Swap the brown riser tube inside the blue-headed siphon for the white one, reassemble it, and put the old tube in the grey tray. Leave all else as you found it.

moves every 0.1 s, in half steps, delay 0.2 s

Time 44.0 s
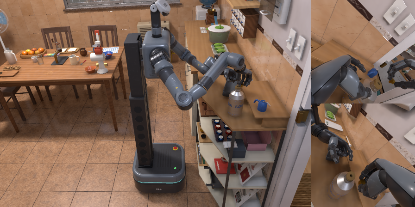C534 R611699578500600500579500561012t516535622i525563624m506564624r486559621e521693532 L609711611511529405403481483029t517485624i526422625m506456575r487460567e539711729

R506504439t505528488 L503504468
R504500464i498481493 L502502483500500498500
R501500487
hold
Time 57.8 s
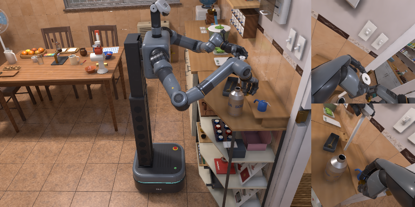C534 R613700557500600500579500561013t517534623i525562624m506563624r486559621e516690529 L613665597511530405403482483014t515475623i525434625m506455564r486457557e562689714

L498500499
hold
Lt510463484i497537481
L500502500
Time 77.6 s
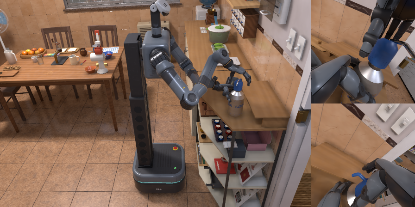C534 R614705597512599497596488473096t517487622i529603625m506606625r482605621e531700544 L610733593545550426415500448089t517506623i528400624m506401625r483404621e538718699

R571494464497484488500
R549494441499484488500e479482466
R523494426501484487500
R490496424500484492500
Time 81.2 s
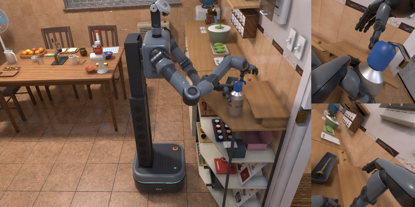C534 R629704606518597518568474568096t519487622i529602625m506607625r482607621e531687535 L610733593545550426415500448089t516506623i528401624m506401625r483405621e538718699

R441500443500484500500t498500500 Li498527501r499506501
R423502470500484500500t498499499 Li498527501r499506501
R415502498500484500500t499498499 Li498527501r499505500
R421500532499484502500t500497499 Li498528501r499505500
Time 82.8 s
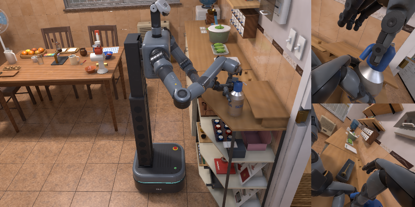C534 R605704606512597522546475585093t517493624i529603625m506603625r482603621e518685527 L610733593545550426415500448089t517506623i528401624m506401625r483405621e539718699

R504506466487494507500i499489499m500487500r501489500 Li498528501r499505500
R506508455483490508500t499506501i500500501m500499500r501494500 Li498528501r499505500
R509508461483492508500t500522502i500495501m500497500r500496500 Li498528501r499505500
R515506470485496508500t500507500i500496500m500496500r500497500 Li498528501r499506501
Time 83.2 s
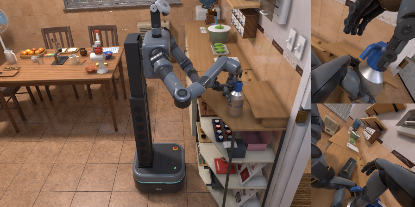C534 R605705602509598518543480588084t517491623i528591625m506593625r483593621e519684527 L610733593545550426415500448089t517506623i528401624m506401625r483405622e539718699

R519506475485498506500t500507499i500496499m500495500r500496500 Li498528501r499506501
R519506477487500505500t500499499m500496500 Li498528501r499506501
R516506482489502505500t500503500i500499500m500498500 Li498528501r499506501
R513504486491500504500t500505500i500497500r500496500 Lt503459500i498528501r499505501
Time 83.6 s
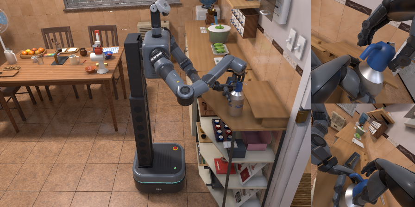C534 R608707594503600507540492591068t517503624i527586625m506588624r484588621e523681527 L610733593545550426415500448089t517507623i528401624m506401625r483405621e539718699

R506502492t501517500i499490500m500495500r500495500 Li499528501r499505500
R503500497t500503500i500497500 Li499528501r499505500
R500500500t500505500i499493500m500491500r501493500 Li499528501r499505500
Rt499497500i500495500m500488500r501489500 Li499528501r499506501
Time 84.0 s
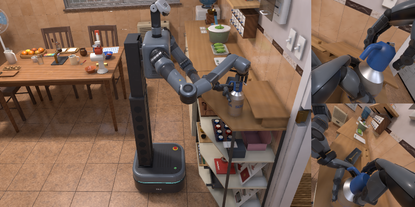C534 R611708590500600501540499591059t517509624i527584625m506586624r484584621e526679529 L610733593545550426415500448089t517507623i528401624m506402625r483405622e539718699

Rt500498500r501493500 Li499528501r499506501
Ri500499500m500495500r501494499 Li499528501r499506501
Rt501513499i499493499m500498499 Li499528501r499505500
Rt502529495i499485497m500494498r500498500 Li499528501r499505500
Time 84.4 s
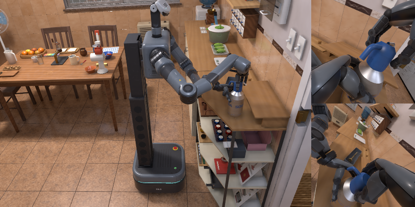C534 R611708590500600501540499591048t517512624i526578625m506575625r485574621e526679529 L610733593545550426415500448089t517507623i528401624m506402625r483405622e539718699

Rt503540489i498478495m500490497 Li499528501r499505500
Rt503537489m500489496 Li499528501r499506501
Rt503538488i498475493m500485496r500497500 Li499528501r499506501
Rr500496500 Li499528501r499506501
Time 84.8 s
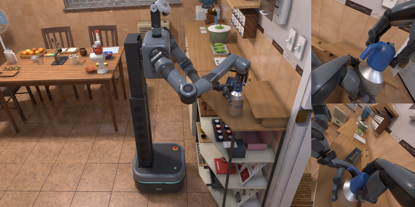C534 R611708590500600501540499591044t517516624i526577625m506575625r485572621e526679529 L610733593545550426415500448089t517507623i528401624m506402625r483405621e539718699

Rt504537488i498474493 Li499528501r499505501
Rt505536489i498475494 Li499528501r499505500
R500500500498504500500t504533490i498477494m500486496 Li499528501r499505500
R500500500498528500500t504530493i498480496m500487497 Li499528501r499505500
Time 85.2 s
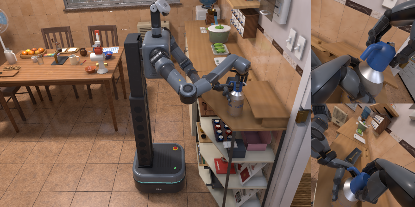C534 R611708590500600501541499591043t516516624i526576625m506575625r486568621e526679528 L610733593545550426415500448089t517507623i528401624m506402625r483405622e539718699

R500500500498552500500t503522496i499484497m500490498 Li499528501r499506501
R500500500498562500500t503520496i499485497 Li499528501r499506501
R500500500500564500500t503523495i499484497 Li499528501r499506501
R500500500500564500500t504526494i499483496m500490497 Lt502459500i499528501r499505501
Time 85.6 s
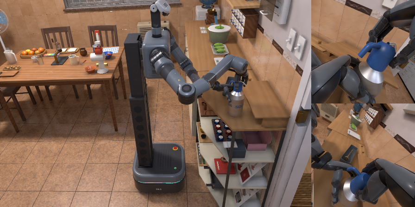C534 R611708590500600500558500582043t516516624i526576625m506575625r486568621e523679527 L610733593545550426415500448089t517507623i528401624m506402625r483405621e539718699

R500500500500562500500i499483497 Li499528501r499505500
R500498500500550500500t505527494 Li499528501r499505500
R500498500500538500500t506532492i498481496m500488497 Li499528501r499505500
R500498500500534500500t508535491i498479495 Lt503459500i499528501r499506501
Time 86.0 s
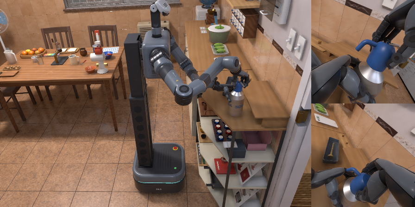C534 R611708590500600500589500546043t515515623i526576625m506575625r486568621e520679525 L610733593545550426415500448088t516507623i528401624m506402625r483405622e539718699

R500498500500534500500t509537490m500487496 Li499528501r499506501
R500498500498526500500t510535490 Li499528501r499506501
R500498500498516500500t510534491i498480495 Li499528501r499506501
R500498500500512500500t510532492i498481495m500488496 Li499528501r499505501
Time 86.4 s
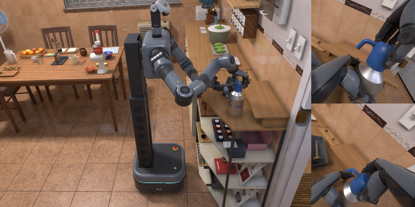C534 R611708590500600500597500525043t513515623i526575625m506575625r486568621e521681526 L610733593545550426414500448088t516507623i528401624m506401625r483404621e539718699

R500500500500500500500t510531493i498482496m500488497 L500500500500500500500i499528501r499505500
Rt511531493 Li499528501r499505500
Li499528501r499505500
Rt511531493 Lt504459500i499528501r499506501
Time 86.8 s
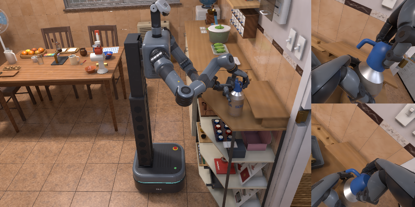C534 R611708591501600500599499516043t513515623i526575625m506575625r486568621e521681527 L610733593544550425414500449088t516506623i528401624m506401625r483404622e539718699

Li499528501r499506501
Rt509527494i498485496m500490497 Lt503465501i499524502m500508500r499505501
R498498500t504512499i499494499m500496499 L498500500t501486502i500510501m500503500r499502500
Rt499500500i500501500m500501500 Lt500501500i500499500m500499500r500499500
Rt500499500i500501500m500501500r500501500 Lt500501500i500499500
Rt500498500i500502500m500502500r500503500 Lt500501500i500498500m500498500r500498500
Rt501498500i500502500m500502500r500504500 Lt500501500i500498500m500498500r500497500
R500498500t501496500i500504500m500504500r499506500 L498498500t500503499i500497500m500495500r500495500
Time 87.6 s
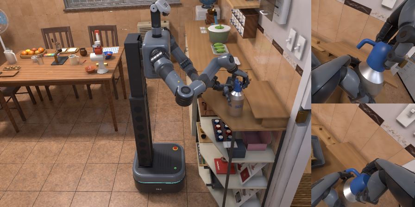C534 R611708591500600500599500517047t513513624i526577625m506576625r486568621e521681527 L610733593544550426414500449093t516509623i529399624m506400625r483403622e539718699

R500490500t502493500i501509500m500509500r499515500 L496496507t501505499i501495499m500494500r499493500
R500480500t502495500 L493494514r499493500
R500460500t502497500i500505500r499511500 L484490527500498500500t501501500i500499500
R500440498t502500500 L475486539t500498501i500502501m500501500r500500499
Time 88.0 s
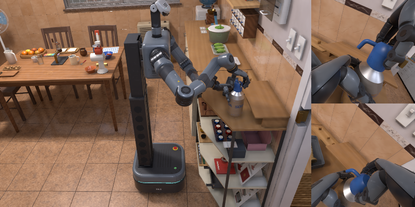C534 R611707590500600500599500516055t514509624i527581625m506581625r485575621e521681527 L610732594544550426414500449096t516512622i529394623m506396625r482398622e538719700

R496438484501500496500 L471482550500498498500t500494502i499505502m500504500r500504499e483506547
R496450466502500491500 L473480556e484504551
R493466438502500485500 L478480561500498500500t500496501i500505501m500504500r500503500e481502558
R492480416503500479500 L486478567t500493502i500503501m500501500e480496562
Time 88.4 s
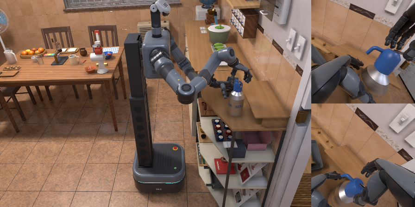C534 R611696589502600500599498516063t517507624i527586625m506586625r484586621e522677526 L605730602546550426415500447096t517512622i529395624m506395625r482396621e535720707

R491488403504500476500 L493478574t500499500i500501500e480490569
R491492405504500476500 L498478577m500501500e480486569
R493494428502500483500 L501484562e485488555
R497498455501500489500 L502490541e490490535
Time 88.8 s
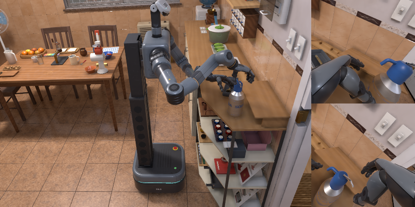C534 R610691573516599503597484516063t517507624i527586625m506586625r484586621e506673519 L602725617546550427415500447090t517505624i529399625m506398625r483399621e531719721

R501500477 L503496520
hold
hold
hold
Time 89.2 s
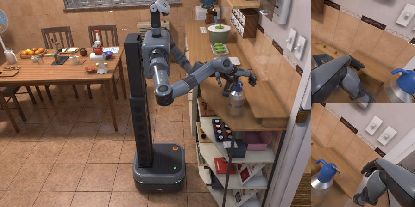C534 R609690562525597504595474516063t517507624i527586625m506586625r484586621e495673518 L602722626546550427415500447090t517507623i528403626m506399625r483399621e529717730

hold
hold
hold
R500500502
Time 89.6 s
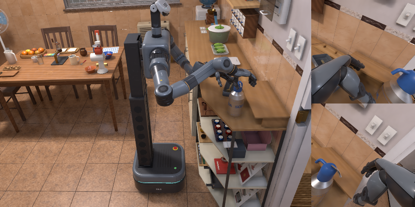C534 R609690562525597504595475516063t517507624i527586625m506586625r484586621e495673518 L602722626546550427415500447090t517508623i528403626m506399625r483399621e528717729

hold
hold
hold
hold
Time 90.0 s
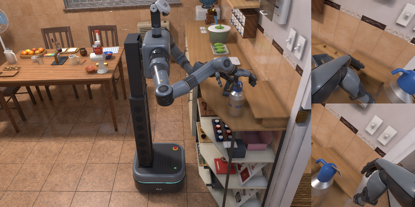C534 R609690562525597504595475516063t517507624i527586625m506586625r484586621e495673518 L602722626546550427415500447090t517508623i528403626m506399625r483399621e528717729

hold
hold
hold
hold
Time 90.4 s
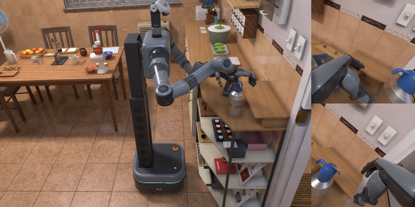C534 R609690562525597504595475516063t517507624i527586625m506586625r484586621e495673518 L602722626546550427415500447090t517508623i528403626m506399625r483399621e528717729

hold
hold
hold
hold
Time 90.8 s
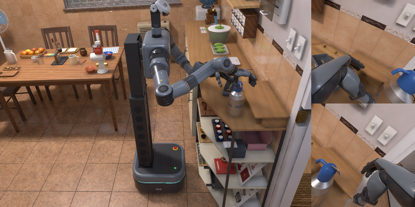C534 R609690562525597504595475516063t517507624i527586625m506586625r484586621e495673518 L602722626546550427415500447090t517508623i528403626m506399625r483399621e528717729

done
